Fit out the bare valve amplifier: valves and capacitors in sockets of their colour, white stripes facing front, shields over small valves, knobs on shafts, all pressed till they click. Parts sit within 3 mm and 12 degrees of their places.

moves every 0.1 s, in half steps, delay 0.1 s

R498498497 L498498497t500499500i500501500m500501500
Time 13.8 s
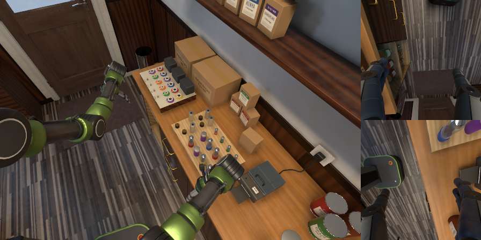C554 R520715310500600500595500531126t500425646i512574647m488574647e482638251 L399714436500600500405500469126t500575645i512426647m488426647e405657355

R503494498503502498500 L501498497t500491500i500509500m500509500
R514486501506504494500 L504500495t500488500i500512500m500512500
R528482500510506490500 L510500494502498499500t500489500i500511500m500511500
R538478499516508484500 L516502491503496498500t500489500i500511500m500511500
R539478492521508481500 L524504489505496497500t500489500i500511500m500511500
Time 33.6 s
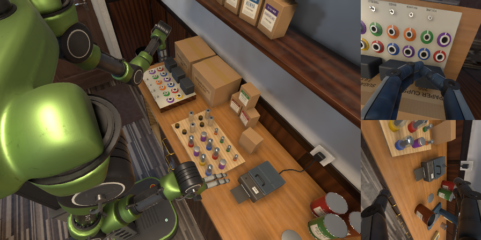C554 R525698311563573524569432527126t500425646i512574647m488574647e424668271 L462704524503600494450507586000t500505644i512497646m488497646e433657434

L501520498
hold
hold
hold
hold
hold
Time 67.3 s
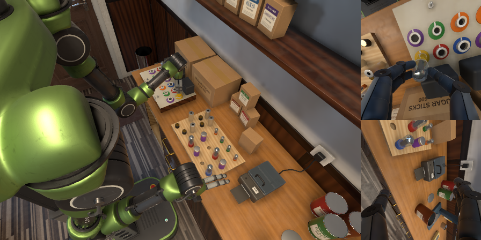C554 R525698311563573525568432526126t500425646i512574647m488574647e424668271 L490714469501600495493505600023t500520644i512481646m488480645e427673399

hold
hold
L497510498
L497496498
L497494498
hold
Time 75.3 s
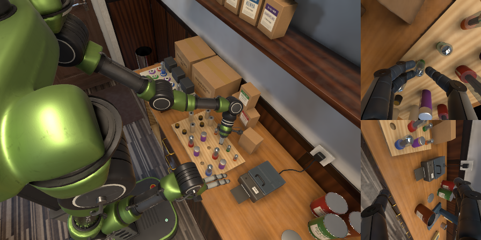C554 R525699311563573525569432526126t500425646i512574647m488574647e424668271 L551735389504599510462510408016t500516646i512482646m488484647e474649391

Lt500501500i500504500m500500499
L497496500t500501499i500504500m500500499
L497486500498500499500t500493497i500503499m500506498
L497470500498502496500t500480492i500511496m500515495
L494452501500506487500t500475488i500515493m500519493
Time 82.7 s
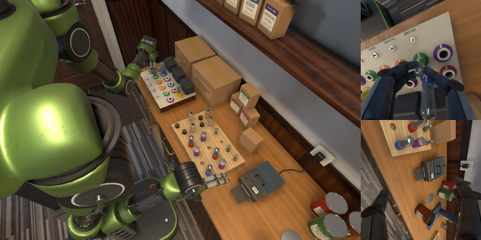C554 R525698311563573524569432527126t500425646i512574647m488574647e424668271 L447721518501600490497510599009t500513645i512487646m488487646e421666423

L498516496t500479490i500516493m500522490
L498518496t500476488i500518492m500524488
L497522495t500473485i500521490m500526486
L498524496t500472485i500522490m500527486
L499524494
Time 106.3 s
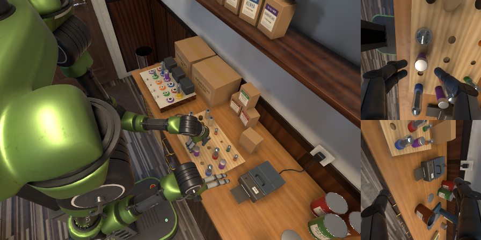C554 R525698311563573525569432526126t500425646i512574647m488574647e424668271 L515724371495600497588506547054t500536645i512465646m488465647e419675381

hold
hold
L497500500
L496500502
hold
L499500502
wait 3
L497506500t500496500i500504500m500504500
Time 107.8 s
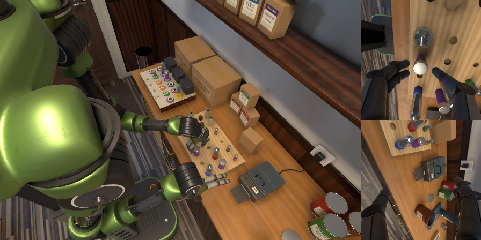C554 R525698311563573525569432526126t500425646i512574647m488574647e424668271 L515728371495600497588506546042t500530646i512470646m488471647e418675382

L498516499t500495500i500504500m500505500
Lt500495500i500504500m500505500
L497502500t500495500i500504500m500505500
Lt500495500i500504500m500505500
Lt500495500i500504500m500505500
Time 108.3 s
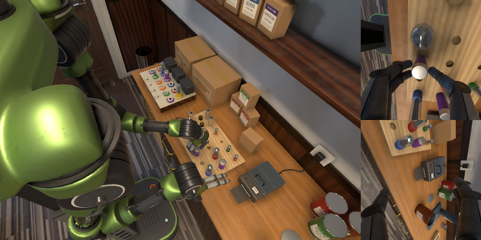C554 R525699311563573525569432526126t500425646i512574647m488574647e424668271 L515731371495600497588506547029t500523646i512476646m488478647e418675382

L497496500t500501500i500504501m500500499
L497484500t500498499i500500501m500502499
L497464500t500486494i500508497m500511496
L499436502500494500500t500474488i500517493m500520493
L499414502500486500500t500468483i500525489m500526489
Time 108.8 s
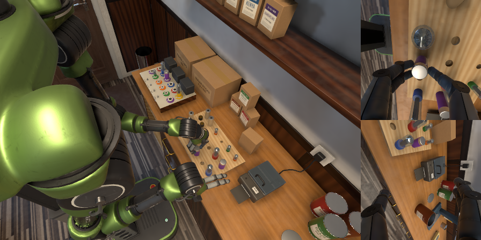C554 R525699311563574525569432526126t500425646i512574647m488574647e424668271 L515727371495600497588506547024t500520645i512478647m488479646e418675382

L499394507500478500500t500470485m500526489
L499384517500474500500t500472486m500527489
L500392533500472500500
L497410549499472502500
L495440570500472503500
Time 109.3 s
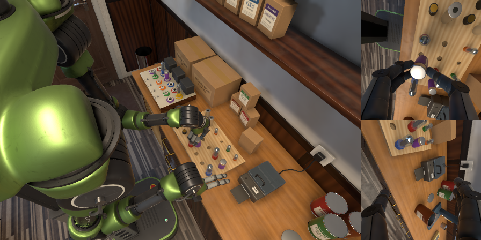C554 R525699311563573525569432526126t500425646i512574647m488574647e424668271 L515705375496600496579506561022t500518644i512478646m488479646e423675381

L495466587502470501500
L484486607502464501500
L471494620500458500500
L458496625500454500500
L447498621502454501500
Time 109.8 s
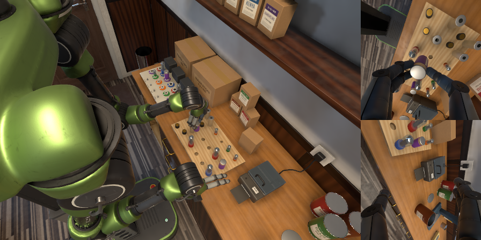C554 R525699311563574525569432526126t500425646i512574647m488574647e424668271 L513699396496600494560507580022t500518644i512478646m488479646e423675384

L442498615503452500500
L440498611503452500500
L438498607502452501500
L440498605502452501500
L442498602502452501500t500473487i500526489
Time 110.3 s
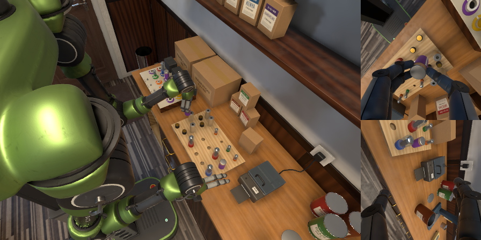C554 R525698311563573525569432526126t500425646i512574647m488574647e424668271 L500699421498600494528507596022t500518644i512478646m488479646e419675387

L441498601502452501500
L442498599502452501500
L442496599502452501500
L443496598502452501500
L443498598502452501500
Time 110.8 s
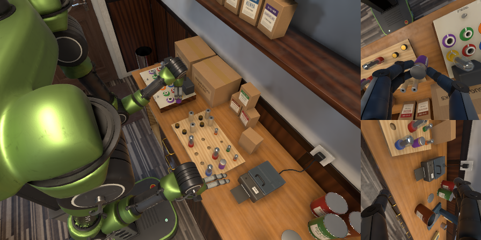C554 R525698311563573525569432526126t500425646i512574647m488574647e424668271 L488699443500600493492507599022t500518644i512478646m488479646e420675390

L442498599502452501500
L442498599503454500500
L441498601503454500500
L441498601502452501500
L439496602502452501500
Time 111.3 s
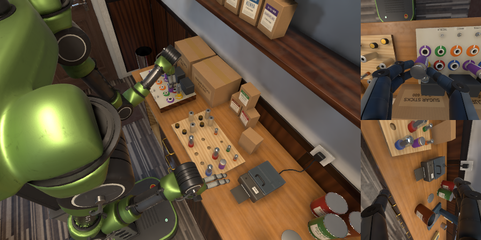C554 R525698311563573525569432526126t500425646i512574647m488574647e424668271 L475699467503600494455507589022t500518644i512478646m488479646e424673398

L440496605502452501500
L437496608502452501500
L436498610500452500500
L433496613500452500500t500474488i500526488
L432496615502454501500
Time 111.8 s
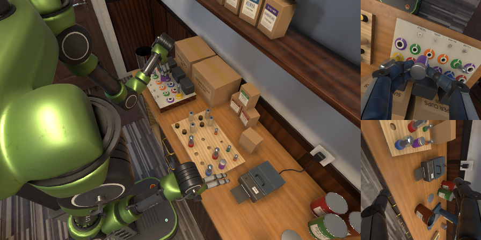C554 R525698311563573525569432526126t500425646i512574647m488574647e424668271 L463699489504600495428507569022t500518644i512478646m488479646e428669413

L431496616502456501500
L433498618502458501500
L433500618503460500500
L434506616503464500500
L439520602502470501500
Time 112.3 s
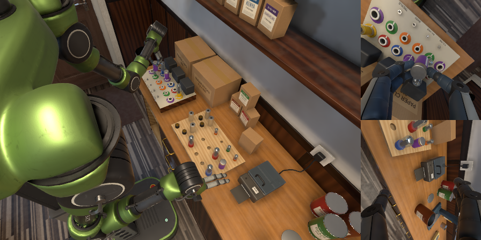C554 R525698311563573525569432526126t500425646i512574647m488574647e424668271 L448699515506600497410506543022t500519644i512479646m488480646e429659433

L447534586502474501500
L464550558502480501500
L480556532503488500500
L491552511503494500500
L497538500
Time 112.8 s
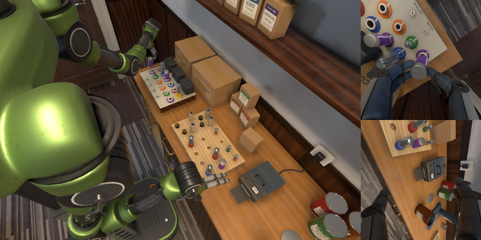C554 R525698311563573524569432527126t500425646i512574647m488574647e424668271 L439709531506600498404506528022t500519644i512479646m488480646e428651444

L498522499
L500508497
hold
hold
hold
hold
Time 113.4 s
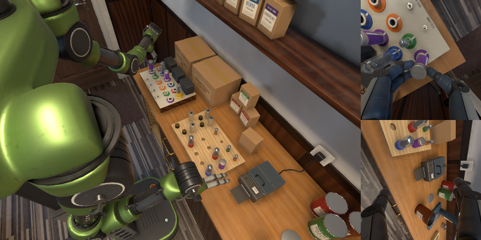C554 R525698311563573524569432527126t500425646i512574647m488574647e424668271 L439713531506600498404506527022t500519644i512479646m488480646e428651444

L501496496
hold
L501496496
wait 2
L502502497500498500500
L505506497500496500500
L505510497t500474488i500526487m500527488
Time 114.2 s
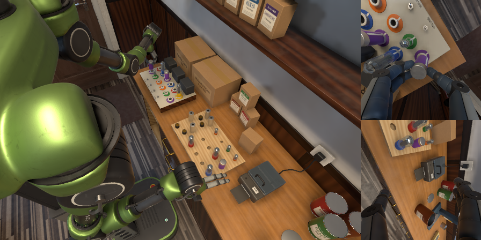C554 R525698311563573524569432527126t500425646i512574647m488574647e424668271 L440714531506600498404506526022t500519644i512479646m488480646e428651444

L504510498
L501512498500498500500
L500512497
L495514496
L494516495
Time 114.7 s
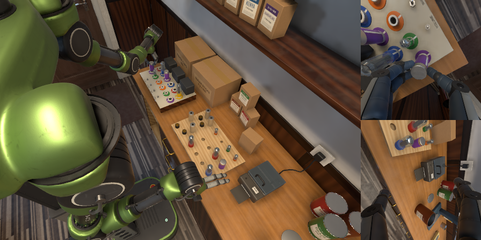C554 R525698311563573524569432527126t500425646i512574647m488574647e424668271 L441717531506600498403506525022t500519644i512479645m488480646e428650445

L492518497
L491522495
L494526495
L494528495
L494526495
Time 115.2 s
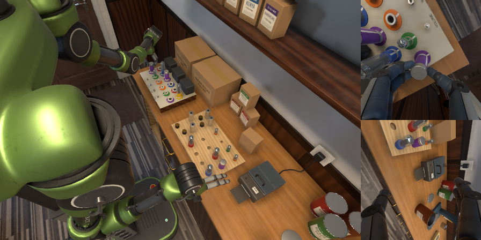C554 R525699311563573525569432526126t500425646i512574647m488574647e424668271 L440719531506600499403506525022t500519644i512480645m488480646e428649446

Lt500470485i500521493m500524491
L497522495
hold
hold
L498506496
L498494496
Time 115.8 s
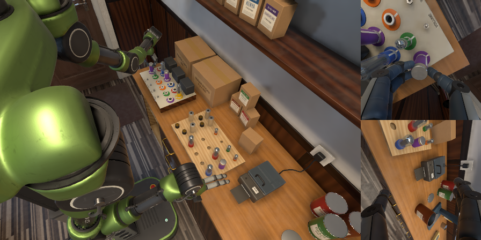C554 R525699311563573525569432526126t500425646i512574647m488574647e424668271 L440719531506600499403506525022t500519644i512480645m488480646e428650446

L498492496
L498492496
hold
Li500523492m500525490
hold
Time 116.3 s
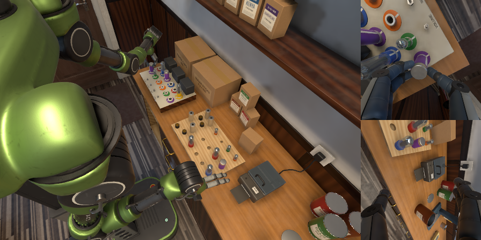C554 R525698311563574524569432527126t500425646i512574647m488574647e424668271 L440718530506600498403506525022t500519644i512479646m488480646e428651445

hold
L497498498t500484494i500512496m500513496
L497500498t500499500i500500499m500501500
Lt500501500i500499500m500499500
L497496498t500502500i500498500m500498500
L498484496500500500500t500503500i500497500m500497500
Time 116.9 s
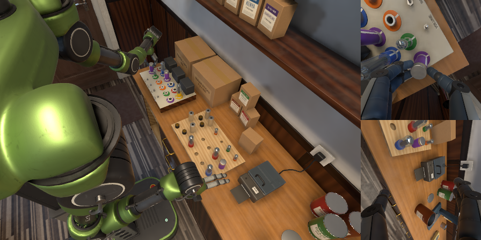C554 R525698311563573524569432526126t500425646i512574647m488574647e424668271 L439718530506600498403506525027t500521645i512477646m488477647e428650445

L499470494t500509500i500492500m500492500
L501464480504498498500t500511500i500489500m500488499
L503468461507494498500t500510501i500493501m500492500
L505478430512488497500i500497500
L509484405515484497500
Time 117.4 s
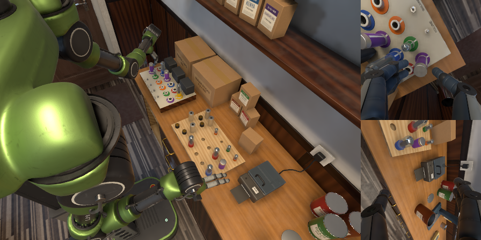C554 R525698311563574524569432527126t500425646i512574647m488574647e424668271 L440712525507600502403506522049t500533645i512467647m488467646e426657438

L521492384519480492500
L531494374523476487500
L544496374526474483500
L551498380528472481500
L557498389527472475500
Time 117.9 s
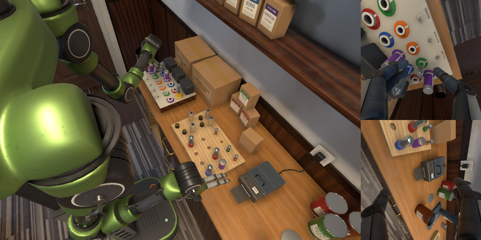C554 R525698311563573524569432526126t500425646i512574647m488574647e424668271 L447711500514597522401513506050t500534646i512467646m488467647e421671410

L558498398525472471500
L558498403522474469500
L557498405519474466500
L557498405514476463500
L559498406508476461500
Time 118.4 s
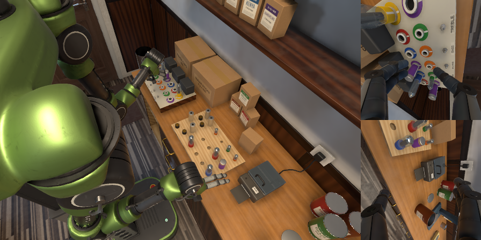C554 R525698311563574524569432526126t500425646i512574647m488574647e424668271 L462711478530585544408538489050t500534646i512467646m488467647e413676389

L559498406501476460500
L560498408495476461500
L560498408490476461500
L560498408484476462500
L560498408479478463500
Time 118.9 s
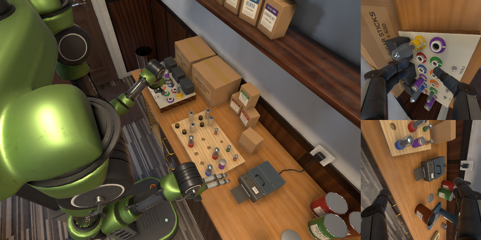C554 R525698311563573524569432526126t500425646i512574647m488574647e424668271 L475710460543577547424559473050t500534646i512467646m488467647e404676379

L560498408475478465500
L561498410472480468500
L561498410467480471500
L562498412465480473500
L562498412463480476500
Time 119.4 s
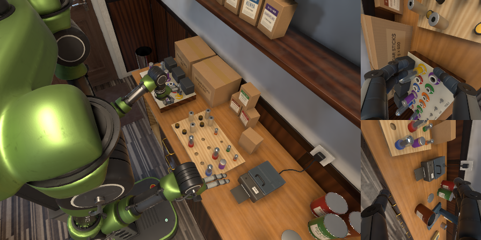C554 R525698311563573524569432526126t500425646i512574647m488574647e424668271 L488710440553575540446566448050t500534646i512467646m488467647e400675377

L562498412462480480500
L564496410460480486500
L564496410458480492500
L565494408457478496500
L565496408458478502500
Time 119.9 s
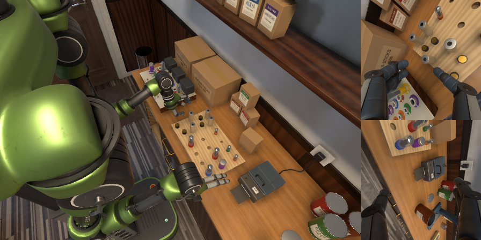C554 R525698311563573524569432526126t500425646i512574647m488574647e424668271 L502709420554580527462552423050t500534646i512467646m488467647e403676381

L566496410460478509500
L568496408463478514500
L568494408465476518500
L568494408469476524500
L568494408472476529500
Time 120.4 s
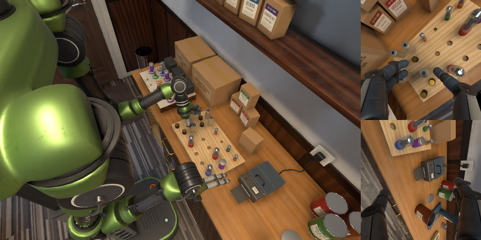C554 R525698311563573524569432526126t500425646i512574647m488574647e424668271 L516709400541590513474525407050t500534646i512467646m488467647e417675386

L570494405477476533500
L573494402481476534500
L573496397486476534500
L573498397490476533500
L566500404495478529500
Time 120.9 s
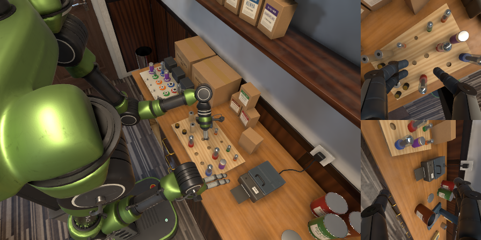C554 R525699311563574524569432526126t500425646i512574647m488574647e424668271 L533709377512599506490507401050t500534646i512467646m488467647e441670386

L556504417496482525500
L541514438498488519500
L527522460499494512500
L513528480501498506500
L503528492
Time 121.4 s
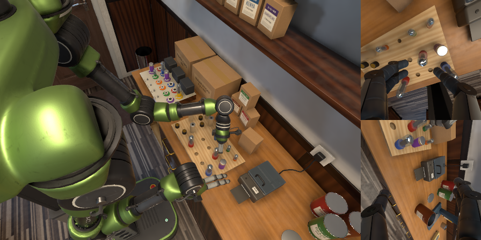C554 R525699311563574525569432526126t500425646i512574647m488574647e424668271 L540712366500600506496506400050t500534646i512467646m488467647e455664382

L498520499
hold
hold
hold
hold
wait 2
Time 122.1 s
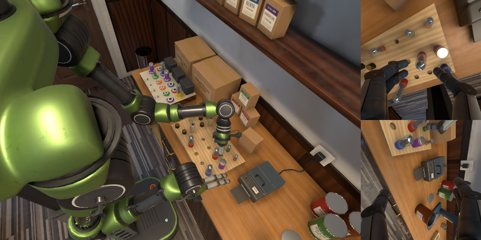C554 R525699311563574525569432526126t500425646i512574647m488574647e424668271 L540715366500600506496506400050t500534646i512467646m488467647e455664382

L495498503
hold
L498500503
hold
hold
L497498500
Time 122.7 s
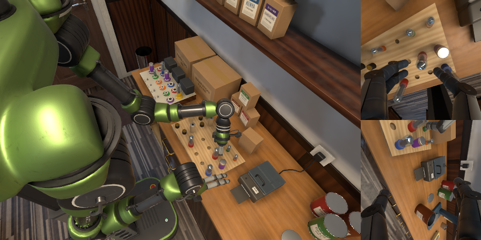C554 R525699311563574525569432526126t500425646i512574647m488574647e424668271 L540715366500600506496506400050t500534646i512467646m488467647e454664382

hold
L496504499t500495500i500504500m500505500
L496514499
L497528498t500495500i500504500m500505500
L498540499t500495500i500504500m500505500
L498546499t500495500i500504500m500505500
L497544500t500495500i500504500m500505500
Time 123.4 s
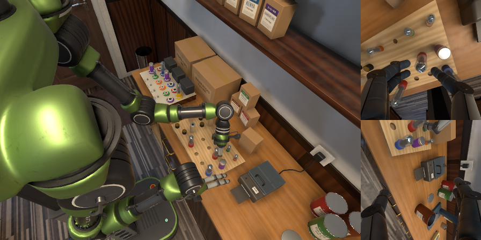C554 R525699311563573525569432526126t500425646i512574647m488574647e424668271 L540721366500600506496506400038t500527646i512472646m488473647e454664382

L497532500t500495500i500504500m500505500
L497516500t500495500i500504500m500505500
Lt500495500i500504500m500505500
L497500500t500495500i500504500m500505500
Lt500500499i500504501m500501500
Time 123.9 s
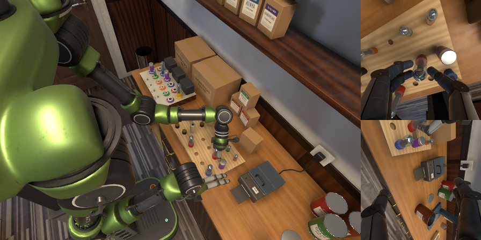C554 R525699311563573525569432526126t500425646i512574647m488574647e424668271 L540726366500600506496506400025t500521646i512478646m488479647e454664382

Li500504501
L497492500i500505500m500500499
L497476500i500506499
L496452502500496500500t500493498i500505498m500506498
L494428508500490500500t500482493i500512495m500514495
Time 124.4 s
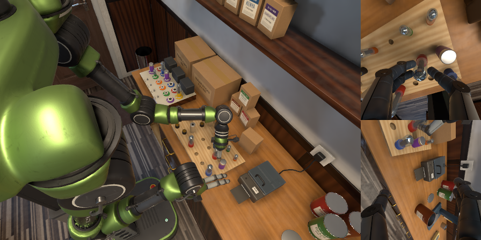C554 R525699311563574525569432526126t500425646i512574647m488574647e424668271 L540723366500600506497506400023t500522645i512483647m488480646e454664382

L484416520500484500500t500473488i500519492m500521493
L473416537500480500500i500519492m500520493
L458428559499476502500i500520492m500521492
L447442580499470502500t500474487i500522490m500524490
L436458597500466500500t500472485i500524489m500525489
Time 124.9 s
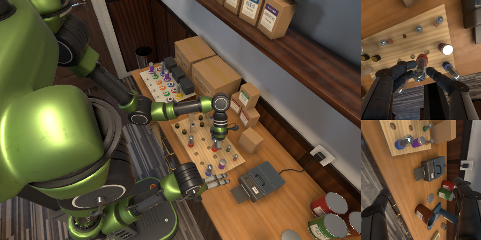C554 R525699311563573525569432526126t500425646i512574647m488574647e424668271 L535707373500600506510506401019t500518644i512483646m488481646e448667385

L427472608500462500500
L423482613502458501500
L421488613502456501500
L423492613502454501500
L426492610502452501500
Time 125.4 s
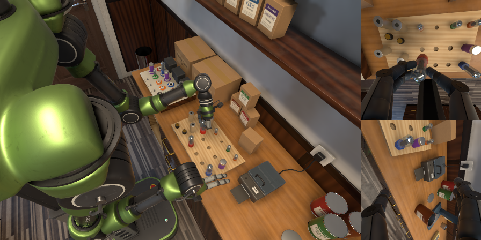C554 R525698311563573525569432526126t500425646i512574647m488574647e424668271 L520702397498600505539505408018t500518643i512484646m488480646e433672390

L428492607502452501500
L430492605502452501500t500473487i500522490m500527488
L431492601502452501500
L432492599502452501500
L433492598502452501500
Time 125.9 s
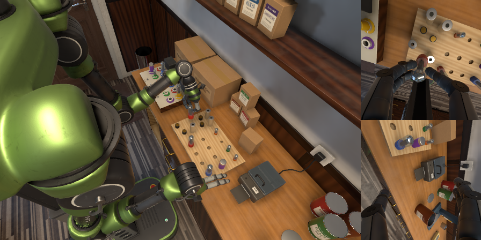C554 R525698311563573525569432526126t500425646i512574647m488574647e424668271 L504701420496600504569506428018t500518643i512484646m488480646e423674392

L434492596500452500500
L436492594500452500500
L436492594502454501500
L437492593502454501500
L437492593502452501500
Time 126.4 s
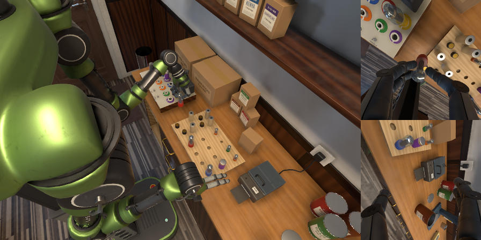C554 R525698311563573525569432526126t500425646i512574647m488574647e424668271 L490699441495600502590505457018t500518643i512484646m488480646e419675393

L437492593502452501500
L437492593502452501500
L436492594503452500500
L436492594503452500500
L434492596502452501500
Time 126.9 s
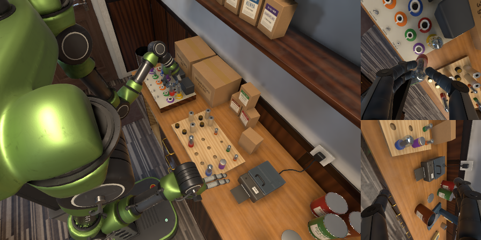C554 R525698311563573525569432526126t500425646i512574647m488574647e424668271 L476698464495600500600505496018t500518643i512484646m488480646e418674398

L434492596502452501500
L433492598502452501500
L432492599502454501500
L429490602502454501500
L428490607502452501500
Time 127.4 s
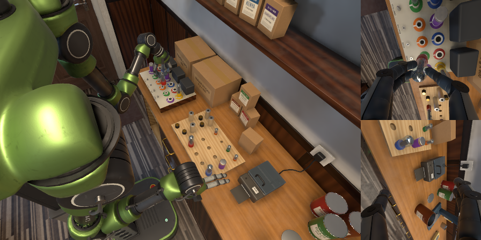C554 R525698311563573525569432526126t500425646i512574647m488574647e424668271 L461696486495600497595506531018t500518643i512484646m488480646e418672407

L429490612502452501500
L435490617502454501500
L450490621502456501500
L466490624503458500500t500474487m500528487
L488490625503462500500
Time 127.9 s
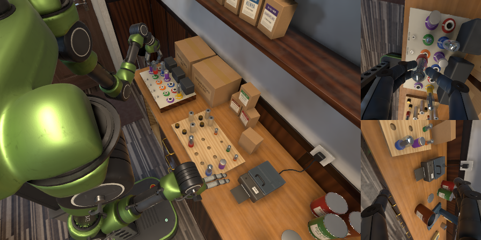C554 R525698311563573524569432526126t500425646i512574647m488574647e424668271 L449695512495600495579507561018t500518643i512484646m488480646e418666424

L509494624503466500500
L523506613502470501500
L528522594502474501500
L523540567503480500500
L516554541503486500500
